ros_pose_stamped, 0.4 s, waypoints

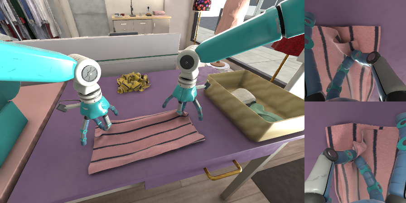R 506 -236 840, -1 0 -100, -72 70 1, 0, tips 0 -6 120, 75 0 122, 0 6 120, -75 0 122. L 507 68 842, 1 0 -100, 70 71 1, 0, tips 0 0 122, 75 0 122, 0 -12 121, -75 0 122. Base. Head -15 38. Camera 160 -23 1197, 76 -20 -62, -26 -97 0
right_pose: {position: {x: 0.5057, y: -0.2359, z: 0.8404}, orientation: {x: 0.389, y: -0.921, z: -0.004, w: 0.005}}
right_gripper: {position: 0.0000}
right_thumb: {thumb_x: 0.0000, thumb_y: -0.0062, thumb_z: 0.1205}
right_index: {index_x: 0.0753, index_y: 0.0000, index_z: 0.1215}
right_middle: {middle_x: 0.0000, middle_y: 0.0062, middle_z: 0.1198}
right_ring: {ring_x: -0.0753, ring_y: 0.0000, ring_z: 0.1217}
left_pose: {position: {x: 0.5072, y: 0.0678, z: 0.8415}, orientation: {x: 0.381, y: 0.925, z: 0.002, w: 0.003}}
left_gripper: {position: 0.0000}
left_thumb: {thumb_x: 0.0000, thumb_y: 0.0003, thumb_z: 0.1217}
left_index: {index_x: 0.0751, index_y: 0.0000, index_z: 0.1218}
left_middle: {middle_x: 0.0000, middle_y: -0.0117, middle_z: 0.1211}
left_ring: {ring_x: -0.0752, ring_y: 0.0000, ring_z: 0.1216}
base: {forward: 0.0000, left: 0.0000, turn_left: 0.000}
head: {pan: -0.262, tilt: 0.662}

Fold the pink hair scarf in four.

right_pose: {position: {x: 0.5123, y: -0.2356, z: 0.8293}, orientation: {x: 0.389, y: -0.921, z: -0.003, w: 0.004}}
right_thumb: {thumb_x: 0.0000, thumb_y: 0.0114, thumb_z: 0.1075}
right_index: {index_x: 0.0759, index_y: 0.0000, index_z: 0.1217}
right_middle: {middle_x: 0.0000, middle_y: -0.0186, middle_z: 0.0989}
right_ring: {ring_x: -0.0759, ring_y: 0.0000, ring_z: 0.1211}
left_pose: {position: {x: 0.5138, y: 0.0677, z: 0.8305}, orientation: {x: 0.381, y: 0.925, z: 0.001, w: 0.002}}
left_thumb: {thumb_x: 0.0000, thumb_y: -0.0204, thumb_z: 0.1046}
left_index: {index_x: 0.0750, index_y: 0.0000, index_z: 0.1218}
left_middle: {middle_x: 0.0000, middle_y: 0.0181, middle_z: 0.0984}
left_ring: {ring_x: -0.0749, ring_y: 0.0000, ring_z: 0.1217}
base: {forward: -0.0001, left: 0.0000, turn_left: 0.000}
